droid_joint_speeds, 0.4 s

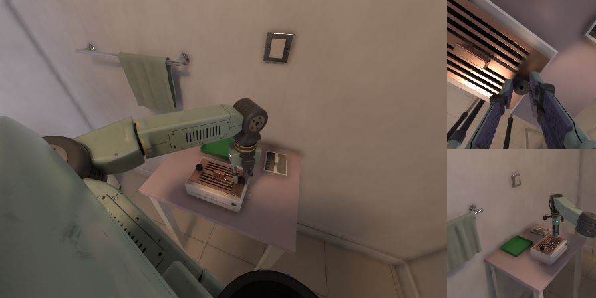R joints -102 109 81 127 70 86 -76, 530 214 102, 1 1 -100, 76 -65 0, 25. Torso joints 581. Base. Camera 222 51 556, 58 45 -68, 62 -79 0

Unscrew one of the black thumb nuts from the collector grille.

[0.01, 0.01, 0.00, 0.00, 0.00, 0.01, -2.24, 0.81, 0.000, 0.000, 0.000, 0.000]
